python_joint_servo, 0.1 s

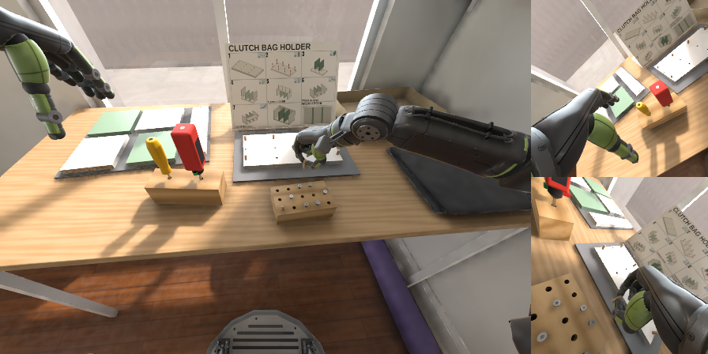R joints 91 49 -86 112 73 -57 31, 498 -107 82, 5 5 -100, 79 61 7, 0, tips 18 36 106, 19 54 108, 7 44 63, -10 41 57, -22 41 52. L joints 140 67 -93 116 98 -96 50, 382 280 305, 0 0 -100, -100 0 0, 96, tips 15 12 123, 21 -106 124, 4 -106 125, -13 -107 122, -28 -104 102. Torso joints 287. Base. Head 0 47. Camera 101 1 455, 68 0 -73, 0 -100 0
right.servo_j([1.580, 0.848, -1.498, 1.952, 1.270, -1.003, 0.535])
right.gripper.move(0.000)
right.move_thumb(0.018, 0.036, 0.106)
right.move_index(0.019, 0.054, 0.108)
right.move_middle(0.007, 0.044, 0.063)
right.move_ring(-0.010, 0.041, 0.057)
right.move_little(-0.022, 0.041, 0.052)
left.servo_j([2.437, 1.169, -1.620, 2.027, 1.717, -1.671, 0.865])
left.gripper.move(0.096)
left.move_thumb(0.015, 0.012, 0.123)
left.move_index(0.021, -0.106, 0.124)
left.move_middle(0.004, -0.106, 0.125)
left.move_ring(-0.013, -0.107, 0.122)
left.move_little(-0.028, -0.104, 0.102)
torso.move(0.287)
base.move(0.000, 0.000, 0.000)
head.move(0.001, 0.823)

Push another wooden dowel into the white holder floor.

right.servo_j([1.547, 0.801, -1.501, 1.752, 1.316, -0.943, 0.382])
right.move_thumb(0.019, 0.042, 0.102)
right.move_index(0.020, 0.048, 0.104)
right.move_ring(-0.010, 0.043, 0.056)
right.move_little(-0.021, 0.041, 0.051)
left.servo_j([2.437, 1.170, -1.621, 2.029, 1.717, -1.669, 0.865])
torso.move(0.288)
head.move(-0.001, 0.822)
